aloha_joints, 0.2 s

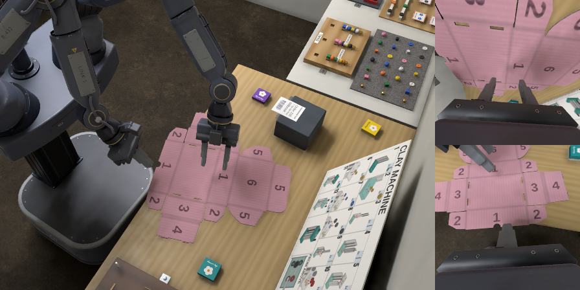R joints -62 70 -45 124 -32 -28 55, 437 -24 834, 51 18 -84, 34 -94 0, 0. L joints -7 60 -11 78 31 36 87, 600 71 844, 17 -47 -87, 94 34 0, 50. Torso joints 542. Base. Camera 957 -479 1896, -30 48 -83, 84 54 0
[-0.127, 1.055, -0.189, 1.359, 0.535, 0.621, 1.519, 0.45, -1.080, 1.222, -0.793, 2.168, -0.552, -0.494, 0.952, 0.00, 0.542, 0.000, 0.000, 0.000]

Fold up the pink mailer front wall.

[-0.126, 1.059, -0.190, 1.354, 0.535, 0.625, 1.520, 0.45, -1.076, 1.222, -0.791, 2.164, -0.556, -0.490, 0.953, 0.00, 0.542, -0.018, 0.003, -0.010]
